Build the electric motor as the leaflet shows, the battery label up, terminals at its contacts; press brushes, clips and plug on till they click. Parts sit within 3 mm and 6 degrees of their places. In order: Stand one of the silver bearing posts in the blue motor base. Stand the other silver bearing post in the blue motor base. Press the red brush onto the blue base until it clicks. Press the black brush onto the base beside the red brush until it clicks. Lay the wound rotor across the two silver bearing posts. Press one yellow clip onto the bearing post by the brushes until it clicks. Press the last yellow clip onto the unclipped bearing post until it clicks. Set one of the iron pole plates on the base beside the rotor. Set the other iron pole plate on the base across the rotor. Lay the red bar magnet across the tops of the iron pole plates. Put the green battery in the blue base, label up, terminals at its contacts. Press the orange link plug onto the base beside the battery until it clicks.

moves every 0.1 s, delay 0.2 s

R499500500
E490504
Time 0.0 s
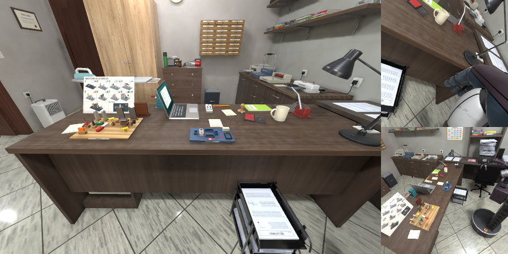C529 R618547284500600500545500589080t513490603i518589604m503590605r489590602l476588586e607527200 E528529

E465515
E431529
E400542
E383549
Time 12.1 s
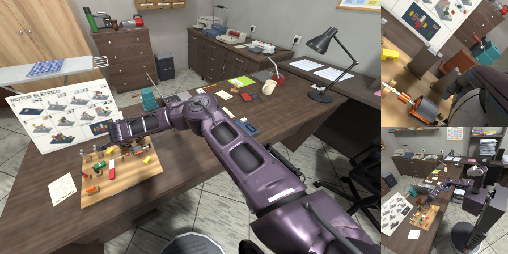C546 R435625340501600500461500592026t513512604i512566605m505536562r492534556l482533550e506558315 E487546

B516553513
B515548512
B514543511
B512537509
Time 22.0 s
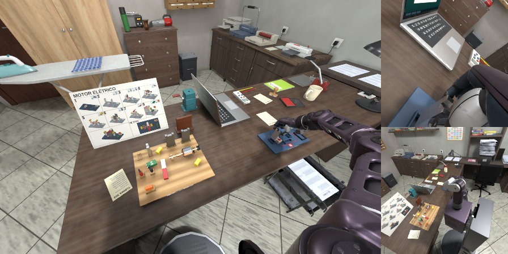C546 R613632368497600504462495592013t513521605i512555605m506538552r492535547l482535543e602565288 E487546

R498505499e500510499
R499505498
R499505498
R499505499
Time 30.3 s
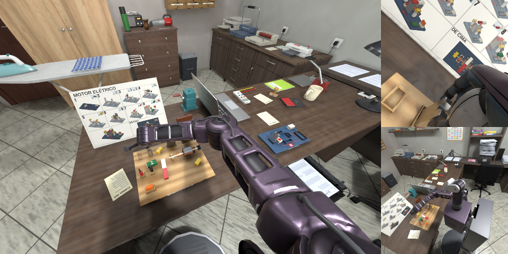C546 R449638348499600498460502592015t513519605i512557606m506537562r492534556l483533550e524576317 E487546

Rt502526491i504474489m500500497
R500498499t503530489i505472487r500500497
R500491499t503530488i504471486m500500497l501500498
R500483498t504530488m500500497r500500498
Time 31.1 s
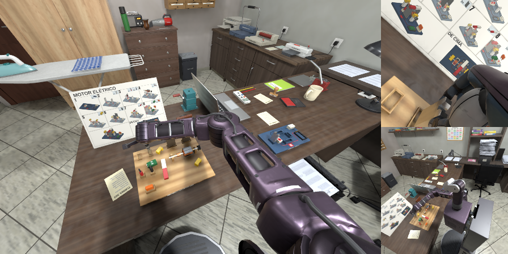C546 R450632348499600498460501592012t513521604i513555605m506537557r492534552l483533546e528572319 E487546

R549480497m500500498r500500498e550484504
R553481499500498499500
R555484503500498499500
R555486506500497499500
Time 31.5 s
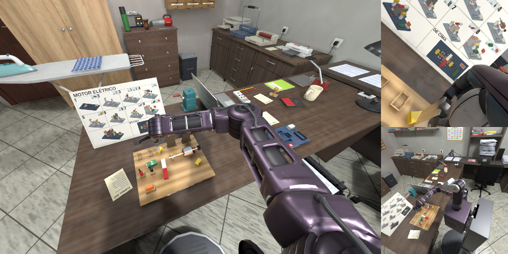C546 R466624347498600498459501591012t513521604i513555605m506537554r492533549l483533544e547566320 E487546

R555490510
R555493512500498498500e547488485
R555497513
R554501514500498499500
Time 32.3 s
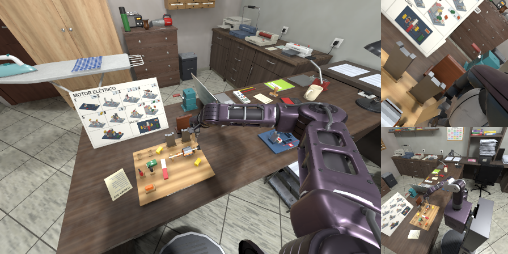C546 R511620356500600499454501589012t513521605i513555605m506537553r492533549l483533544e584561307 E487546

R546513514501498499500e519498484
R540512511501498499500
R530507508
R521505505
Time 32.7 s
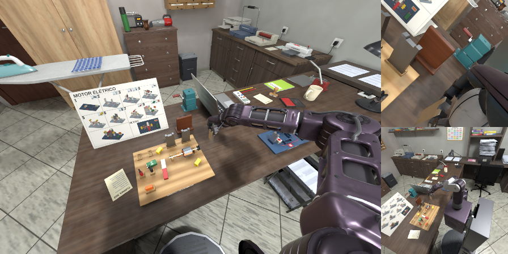C546 R528625362499600499452500588012t513521605i513555605m506537553r492533549l483533544e590562302 E487546

R510502501
hold
hold
hold
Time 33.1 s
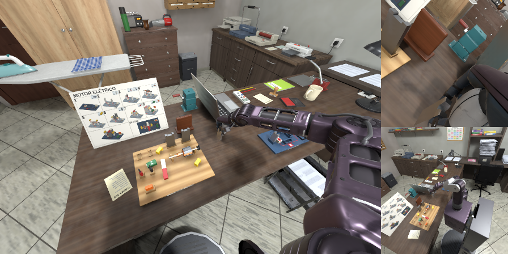C546 R538628365500600500452500587012t513521605i513555605m506537553r492533549l483533544e594561299 E487546

hold
hold
R498499500
hold
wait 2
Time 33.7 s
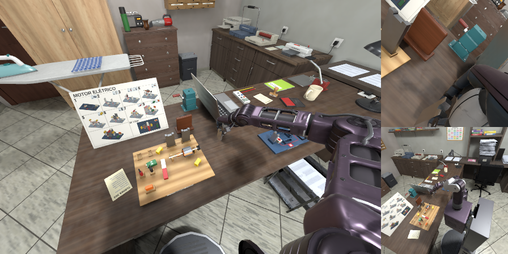C546 R538628365500600500452500587012t513521605i513555605m506537553r492533549l483533544e593561299 E487546

B500499499
B504493494
B510480486
B517466476
B521456468
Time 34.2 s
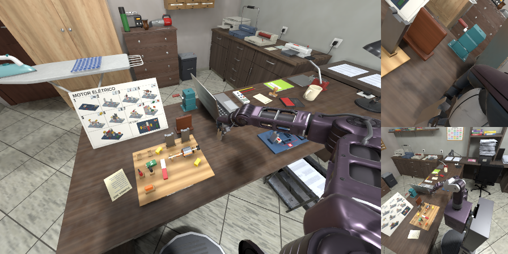C546 R538627365500600500452500587012t513521605i513555605m506537553r492533549l483533544e597562301 E487546

B524450462
B524449462
B522454466
B518463472
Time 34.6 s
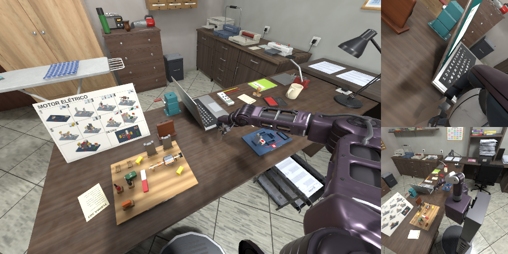C546 R538628365500600500452500588012t513521605i513555605m506537553r492533549l483533544e596561299 E487546

B512477482
B505490493
hold
R497498497
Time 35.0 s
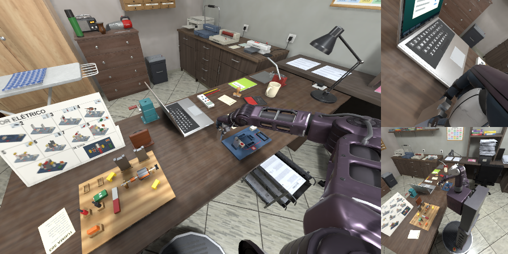C546 R537628365499600500452500588012t513521605i513555605m506537553r492533549l483533544e592561298 E487546

hold
hold
hold
hold
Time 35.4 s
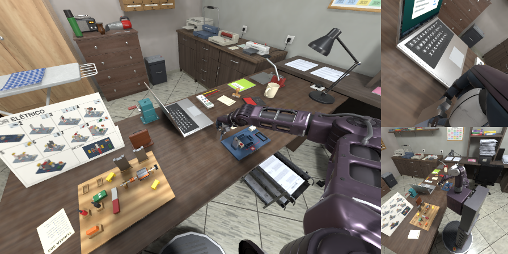C546 R538627365500600500452500587012t513521605i513555605m506537553r492533549l483533544e594562299 E487546

hold
R507499503
R517499510
R527499521500499500500
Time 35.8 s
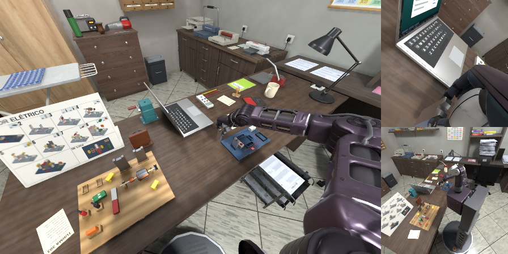C546 R538628365500600500452500588012t513521605i513555605m506537553r492533549l483533544e593561299 E487546

R532499529
R538499534499499500500
R543499534
R549499526500498500500
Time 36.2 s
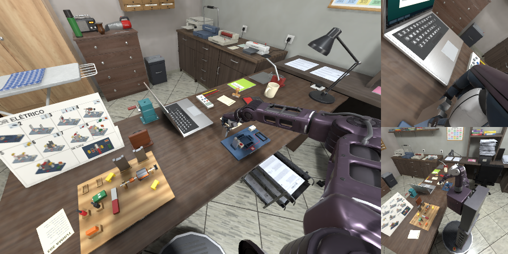C546 R549628374500600499451500587012t513521605i513555605m506537553r492533549l483533544e592562300 E487546

R553500513
R553499495500498499500
R548498481
R538498474500499499500
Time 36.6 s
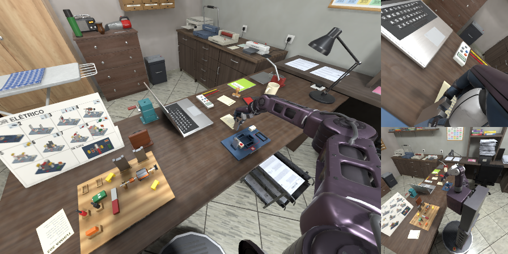C546 R569628383499600498449501586012t513521605i513555605m506537553r492533549l483533544e591566300 E487546

R525500475
R513506484
R504511493
R499509499
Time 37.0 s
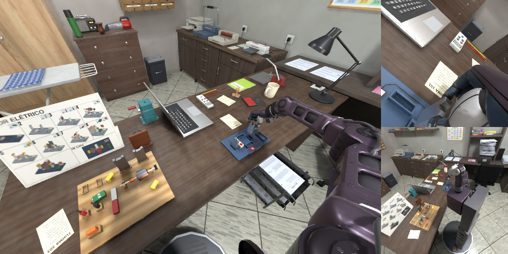C546 R582628376500600498448502586012t513521605i513555605m506537553r492533549l483533544e598566294 E487546

hold
hold
hold
R499499499
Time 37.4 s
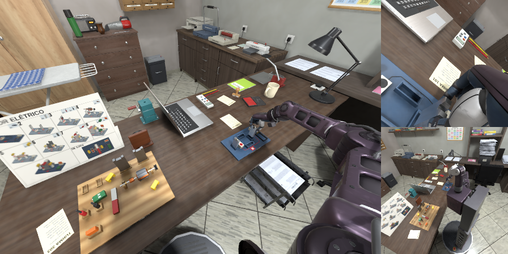C546 R584631374500600498448502585012t513521605i513555605m506537553r492533549l483533544e598567293 E487546

hold
R499501499
R500502499500499501500
R500504499
R500505499e498500502
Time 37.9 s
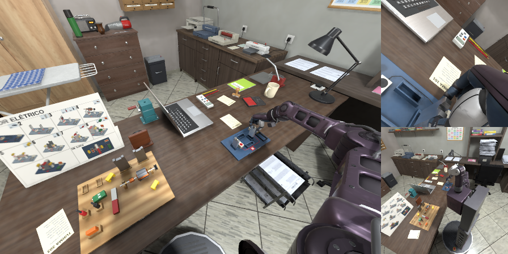C546 R584632374500600498448502585012t513521605i513555605m506537553r492533549l483533544e598567293 E487546

R500505498499499500500
R500504499
R499505499
R498505499
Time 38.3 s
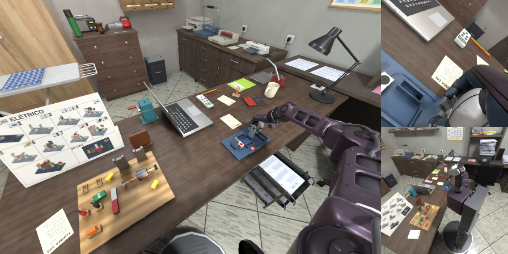C546 R584634374499600497447502585012t513521605i513555605m506537553r492533549l483533544e597568294 E487546

R499505499
R499504499
R499504499
R499505499
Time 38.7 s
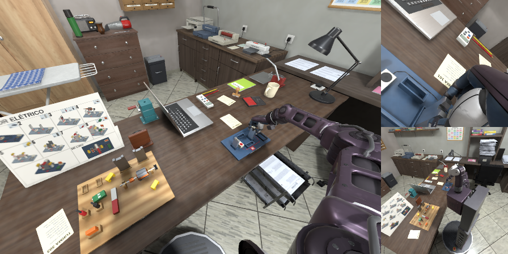C546 R584636374499600497447502585012t513521605i513555605m506537553r492533549l483533544e596569295 E487546

R499504499
hold
hold
hold
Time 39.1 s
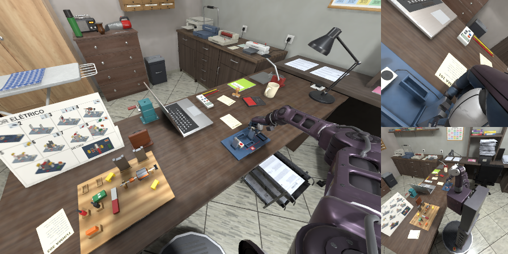C546 R584637374499600497447502585012t513521604i513555605m506537553r492533549l483533544e596570295 E487546

R499501499t502516495i502485495
Rt500501500i500500501
R499500499t500498500i500502500
Rt500496500i500504500
R499499499t500492500i500508499m500500502r500500501l500500501
R499497499i500509500m500500505r500500503
R499490499t500496500i500505500l500500503
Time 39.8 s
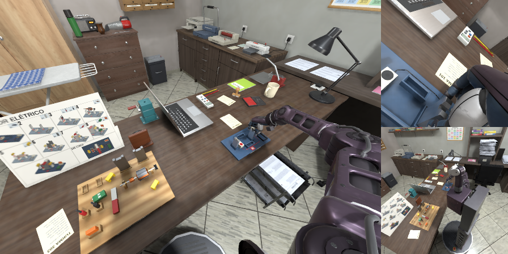C546 R584637374499600497447502585017t513518604i513558606m506537553r492533549l483533544e596570295 E487546

R499481499t499500500m500500505l500500503
R497468498t500502500m500500504r500501503
R493458497m500500504r500501503
R483452493500498501500t500501500l500500501
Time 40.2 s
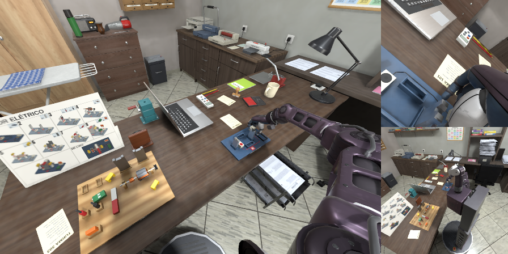C546 R584633374499600497447502585025t513513605i513565606m506537559r492533552l482533547e598566293 E487546

R473452489l500500501
R464457486500498501500r500500501l500500502
R458463484499497501500e506485493
R452470482499497501500e503488497
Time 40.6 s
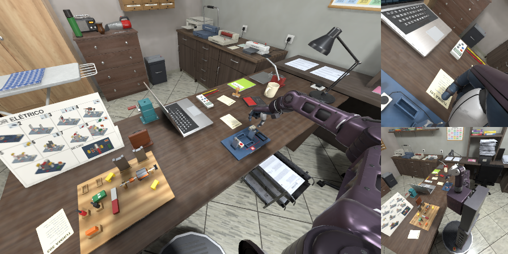C546 R576614371498600497445501584024t513514605i513565605m506537562r492534555l482533549e602559289 E487546

R449475482499497501500e500491500
R447481481499497502500e498495502
R446484480499496502500e495494506
R446488480499496501500
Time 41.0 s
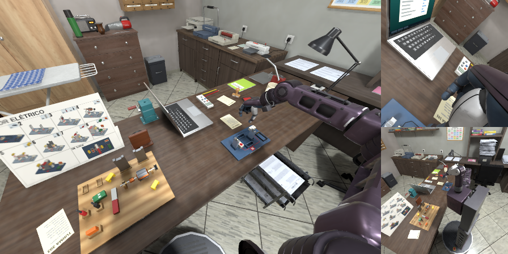C546 R558603364498600496442501581024t513514605i513565605m506537562r492534555l482533550e603556289 E487546

R446490480499496501500
R445492479499496502500
R444494479499496502500
R444497479499497502500
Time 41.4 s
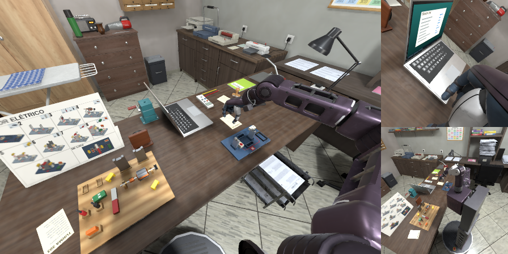C546 R536598356496600495438501578024t513514605i513565605m506537562r492534555l482533550e599554294 E487546

R444499479499497502500e477495523
R444501479499496501500
R445502479499496501500
R445504480499496502500
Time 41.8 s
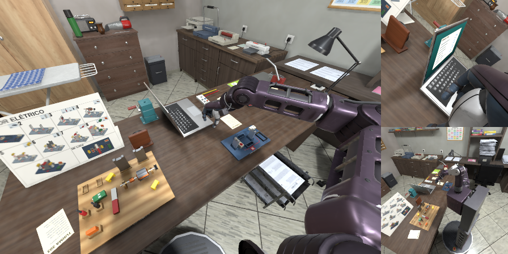C546 R517597349494600494435501576024t513514605i513565605m506537562r492534555l482533550e593553300 E487546

R445505480499496502500
R445507479499496502500e462501523
R444508479500496501500
R446509479500496501500
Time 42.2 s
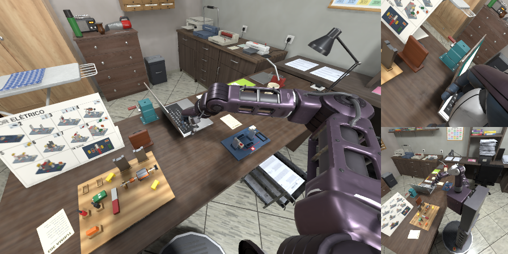C546 R492599339493599492430501571024t513514605i513565605m506537562r492534555l482533550e575553312 E487546

R446511479499496501500
R446512480499497502500
R446514480500497502500e451509511
R446516479500497502500
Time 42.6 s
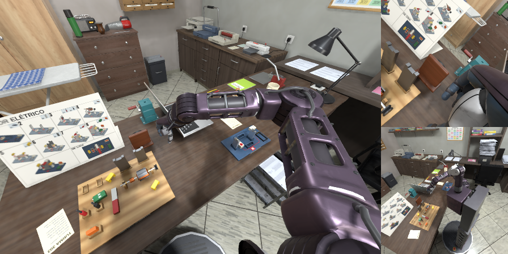C546 R471603331493599490426501568024t513514605i513565605m506537562r492534555l482533550e557556319 E487546

R447517479500497501500
R448519480499497501500
R448521480499497501500
R450522481500497501500
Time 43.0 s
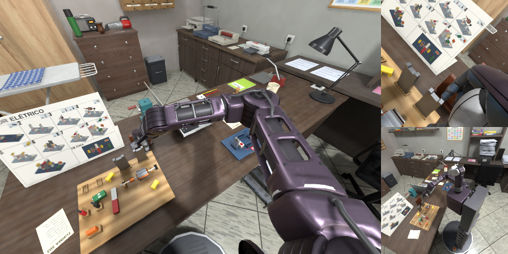C546 R450609323491599489424500564024t513514605i513565605m506537562r492534555l482533550e536560321 E487546

R451524481500498501500e451517489
R456524483500498501500e457516487
R462521486e466519486
R473516490501499501500e477523487
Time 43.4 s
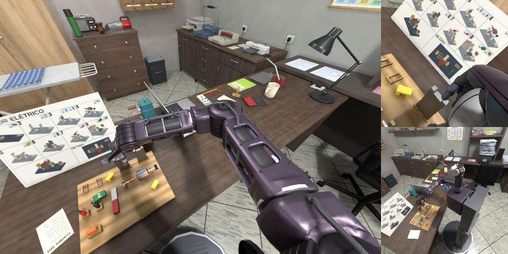C546 R430619316491599487421501562024t513514605i513565605m506537562r492534555l482533550e517568317 E487546

R482512493e486522489
R492506496e493516493
Re497508497
R500500500
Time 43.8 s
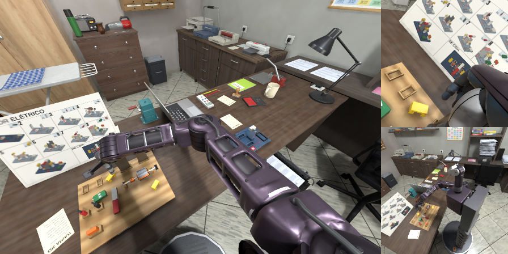C546 R420625312490599487420500560024t513514605i513565605m506537562r492534555l482533550e510576313 E487546

R500500500
hold
hold
hold
R501500499
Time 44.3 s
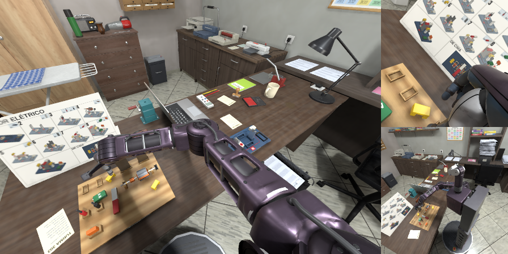C546 R420625312490599488421500561024t513514605i513565605m506537562r492534555l482533550e510576312 E487546

hold
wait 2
B497501505
B488504519
B476507538
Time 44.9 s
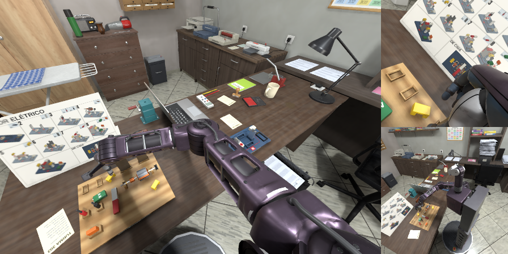C546 R420626312490599488421500561024t513514605i513565605m506537562r492534555l482533550e510576312 E487546

R499499496500500500500 B468509551
B467509552
B472508544
B484505526
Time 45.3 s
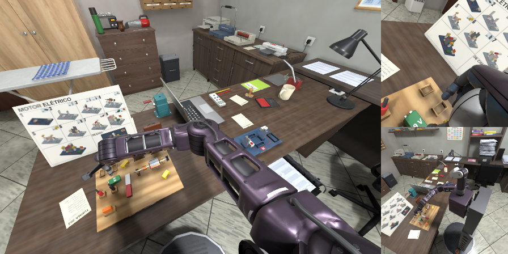C546 R420625312490599487420500561024t513514605i513565605m506537562r492534555l482533550e511577313 E487546

hold
hold
hold
R500499499
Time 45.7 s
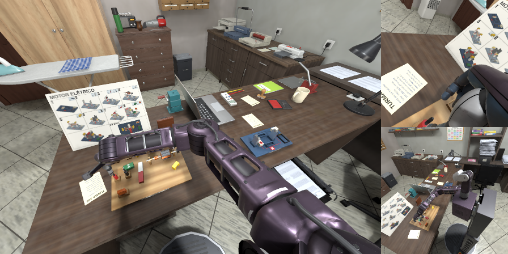C546 R420626312490599487421500561024t513514605i513565605m506537562r492534555l482533550e510577313 E487546

hold
hold
hold
R500501500t500501500i500498500
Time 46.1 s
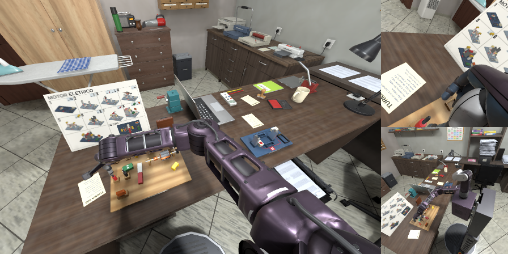C546 R420625312490599487421500561024t513514605i513565605m506537562r492534555l482533550e510577313 E487546

R499507500t500505500i500495500
R499513499i500495500e501512496
R499518499501499500500t500505500i500495500e500520493
R500520500i500496499e500520493
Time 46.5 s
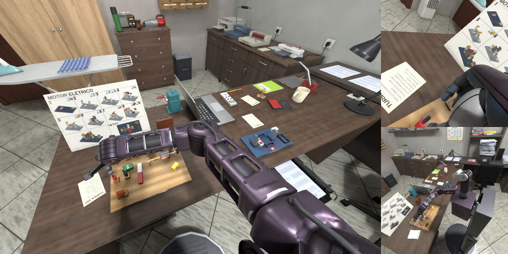C546 R420628312490599487421500561019t513517605i513561606m506537562r492534555l482533550e510579312 E487546

R500524500t501512497i502487497m500500498r500500499l500500499
R500525499t500504499i501495499m499500500r499500500l501500500
R499522498t501511497i502489497m500500498r500500498l500500499
R499516499t499495501i499507501m500500501r500500501l500500501
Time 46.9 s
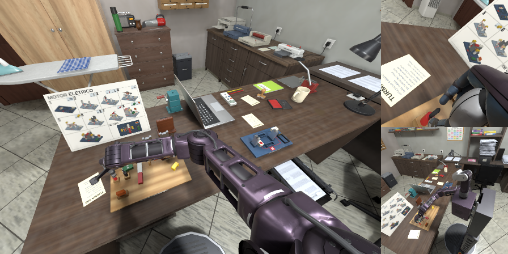C546 R420637312490599488420500560006t513526603i514551604m506537561r492534555l482533549e510586309 E487546

R500509499m500500501
Rt499492502i498510502
Ri499504501
Rt500499501
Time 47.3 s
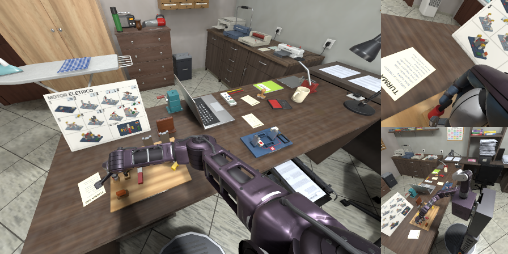C546 R420642312490599488420499560013t513522604i513557605m505537562r492534556l482533550e510588308 E487546

Ri500499500
Rt500507500i500496500
Ri500496500
Rt500507499i500496500
Rt500505500i500496500
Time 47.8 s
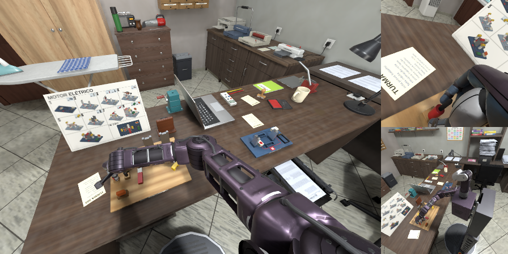C546 R420642312490599488420499560009t513524605i513556605m505537562r492534556l482533550e510588308 E487546

Rt500505500i500496500
Ri500496500
Rt500501500i500495500
Rt501504499i501496499
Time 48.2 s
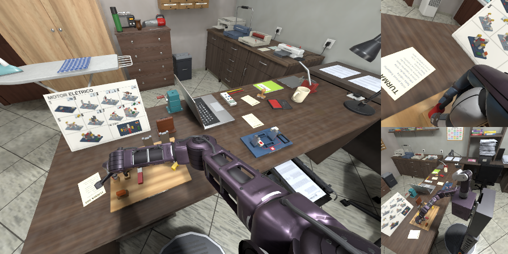C546 R420642312490599488420499560003t513529605i513553606m505537562r492534556l482533550e510588308 E487546

Rt501509497i501492497m500500498r500500498l501500498
Rt501514495i502490496m500500497
R500495499t501513495r500500497
R500487499i502489496m500500497l501500498
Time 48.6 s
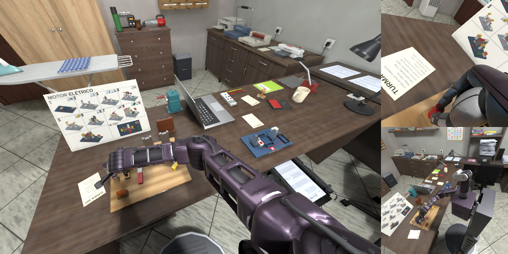C546 R420642312490599488420499560001t513530605i513551605m505537561r492534554l482533549e510588308 E487546

R501480499i502488496m500500497r500500498
R503477498r500500498l500500498
R511477494500501500500
R523477490m500500497r500500498l500500498e520490512
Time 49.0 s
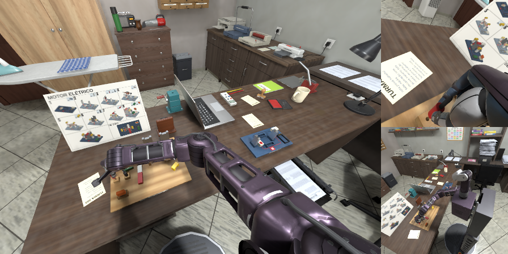C546 R420635312490599488420499560001t513531604i514551605m505537558r492534552l483533547e511585310 E487546

R537478489500502500500e532490515
R548480492500502499500r500500498l500501498e542491515
R555482496500502499500m500500498r500500498e550492513
R559485501500502499500e555492510
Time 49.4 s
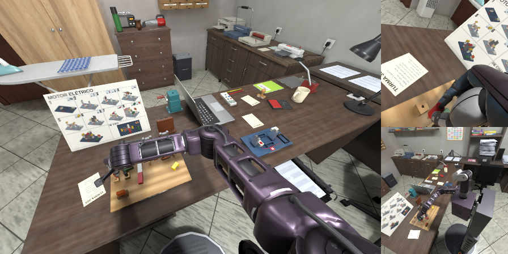C546 R431627309489599488421499562001t513531604i514551605m505537555r492534550l482533545e518582314 E487546

R560489507500502499500e558492506
R558492511500502499500m500501499r499501499l500501499e559491502
R558494514e561489497
R558496516499501500500e563489491
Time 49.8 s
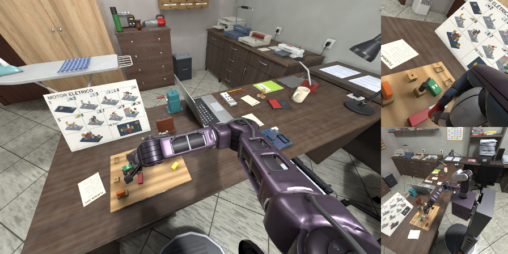C546 R456621311490599490423499564001t513531604i514551605m505537553r492534549l482534544e545579318 E487546

R558498518499501500500e562487486
R557499519500502499500r500501499l500501499
R557499520500502499500
R556500520
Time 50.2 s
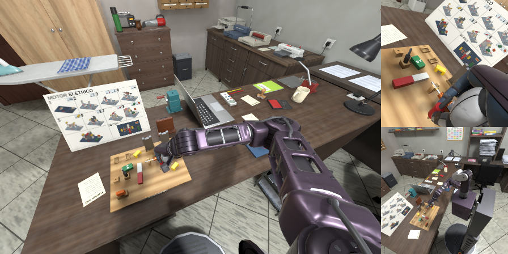C546 R479620319489599489425499566001t513531604i514551605m505538553r491535548l482535543e569574313 E487546

R556500520500502500500
R556501519500502499500
R556501519500502499500
R555501519
